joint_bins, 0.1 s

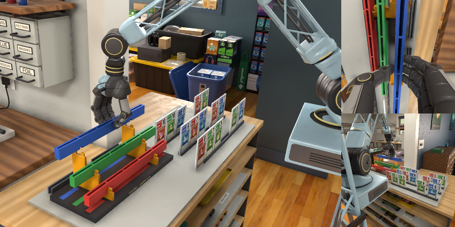R joints -23 40 2 88 -3 50 32, 752 312 209, 5 0 -100, 100 -8 5, 14, tips 0 -19 175, 30 18 178, 0 18 178, -30 18 178. Torso joints 582. Base. Camera 92 1245 743, 39 -83 -40, -89 -45 5

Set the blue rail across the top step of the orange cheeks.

128 128 128 128 128 128 128 0 128 127 129 128 128 128 128 127 127 128 128 128 128 128 128 128
